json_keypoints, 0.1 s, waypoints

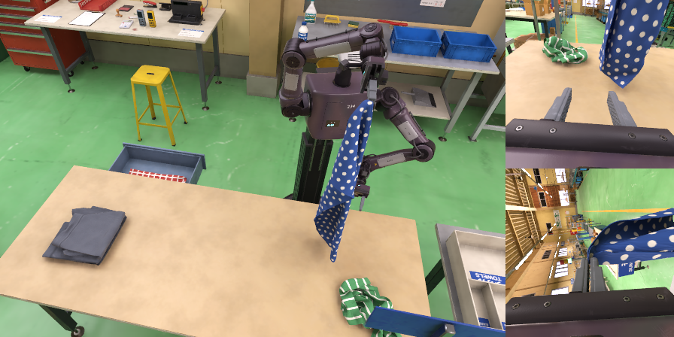R 544 -99 1641, 94 -28 -20, -20 6 -98, 2. L 393 62 911, 88 -40 -24, -42 -91 0, 54. Base. Camera 1354 -541 2217, -69 8 -72, 10 99 1
{"right": {"points": [431.5, -65.6, 1665.8, 546.1, -100.1, 1652.2, 541.8, -98.8, 1630.3]}, "left": {"points": [287.5, 110.2, 939.6, 377.9, 27.8, 910.9, 408.9, 95.5, 910.5]}, "base": [0.0, 0.0, 0.000]}

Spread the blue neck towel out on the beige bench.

{"right": {"points": [431.2, -66.8, 1665.4, 546.2, -101.2, 1652.5, 541.3, -99.7, 1628.6]}, "left": {"points": [287.6, 110.0, 939.7, 378.0, 27.6, 910.9, 408.9, 95.2, 910.5]}, "base": [0.2, 0.2, 0.000]}
